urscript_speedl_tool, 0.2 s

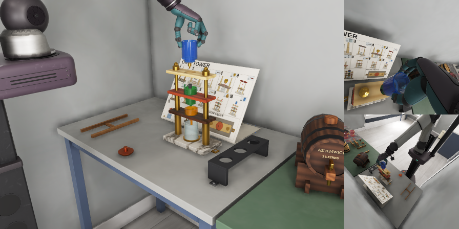R 56 142 1066, -1 100 -1, 98 1 18, 48, tips 15 13 124, 24 77 125, 6 77 125, -10 42 56, -22 42 51. Base. Camera 526, -1 36 93, 100 4 0

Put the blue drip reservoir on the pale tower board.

speedl(in_tool([-0.002, 0.003, -0.001, 0.00, 0.00, 0.00]), a=5)
rq_move(166)
set_thumb([0.000, 0.000, 0.000])
set_index([0.000, 0.000, 0.000])
set_middle([0.000, 0.000, 0.000])
set_ring([0.000, 0.000, 0.000])
set_little([0.000, 0.000, 0.000])
set_base([0.000, 0.000, 0.00])
